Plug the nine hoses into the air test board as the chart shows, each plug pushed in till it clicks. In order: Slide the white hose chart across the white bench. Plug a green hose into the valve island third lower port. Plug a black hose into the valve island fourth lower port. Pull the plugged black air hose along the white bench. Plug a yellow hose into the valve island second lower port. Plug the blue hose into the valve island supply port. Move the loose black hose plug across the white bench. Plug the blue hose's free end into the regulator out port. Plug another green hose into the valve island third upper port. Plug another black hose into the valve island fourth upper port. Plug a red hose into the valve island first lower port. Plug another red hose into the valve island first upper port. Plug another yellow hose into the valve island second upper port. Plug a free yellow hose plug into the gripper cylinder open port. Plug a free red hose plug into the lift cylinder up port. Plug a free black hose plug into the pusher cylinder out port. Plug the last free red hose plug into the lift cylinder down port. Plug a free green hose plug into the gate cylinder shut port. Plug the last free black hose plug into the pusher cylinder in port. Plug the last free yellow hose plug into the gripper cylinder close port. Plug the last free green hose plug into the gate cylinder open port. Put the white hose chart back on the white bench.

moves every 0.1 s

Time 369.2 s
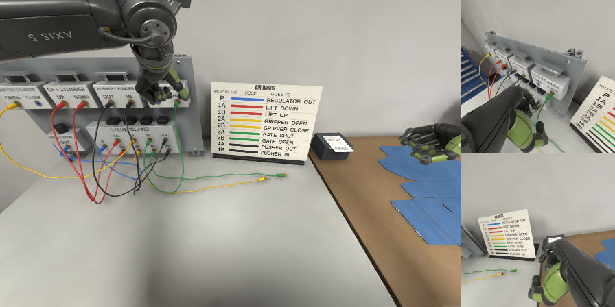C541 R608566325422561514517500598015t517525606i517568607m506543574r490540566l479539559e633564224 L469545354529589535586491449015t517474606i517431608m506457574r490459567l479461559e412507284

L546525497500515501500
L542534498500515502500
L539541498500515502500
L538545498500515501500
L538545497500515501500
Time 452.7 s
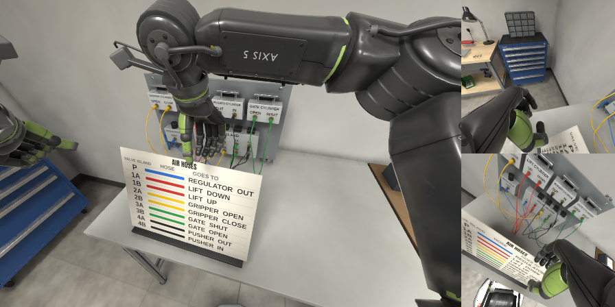C542 R484561316488594467529535589036t515521625i521572625m504572625r487572622l472575609e559514299 L408560321518584551598487487015t517474607i517432608m506457574r490460566l478461560e371536244

R539488473503499498500
R539488473503499498500
R539488473504499498500e535489485
R538489474503499499500e534489482
R534490477503499499500e531486478
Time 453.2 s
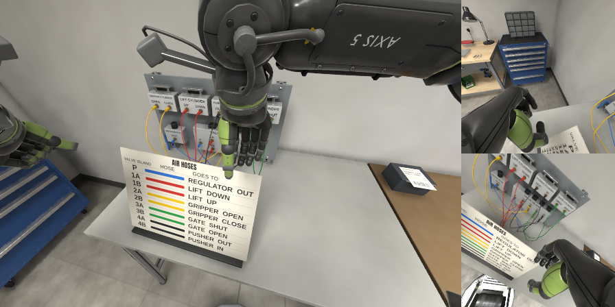C542 R505556302491596474528528592036t515521625i521572625m504572625r487573622l472575609e579509291 L408560321518584551598487487015t517474607i517432608m506457574r490460566l478461560e370536244

R528492481502499498500e524488479
R516495488e513494488
Re504499497
R501499500500500500500
hold
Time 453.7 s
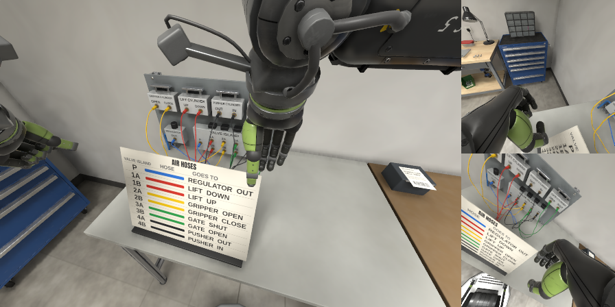C542 R512554297493597476528525593036t515521625i521572625m504572625r487573622l472575609e585506285 L408560321518584551598487487015t517474607i517432608m506457574r490460566l478461560e370536244

hold
hold
hold
hold
hold
